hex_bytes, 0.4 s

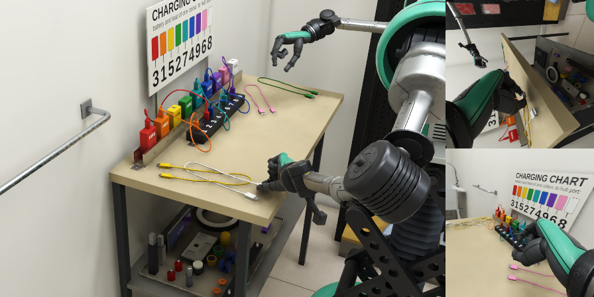R 202 582 1542, -31 78 -54, -90 -42 -9, 14, tips 15 26 124, 15 67 125, 6 44 74, -10 41 66, -21 39 60. L 130 722 1086, -65 61 45, -57 0 -82, 2, tips 15 -34 124, 16 -58 126, 7 -44 67, -10 -42 60, -21 -41 54. Base. Camera 744, 2 50 87, 100 -4 0

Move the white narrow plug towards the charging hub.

800800800800800800DA98008008008008008008008008008008008008008008007D77D37EB7C89807B6FFF800800800800800800800800800800800800800800800800800800
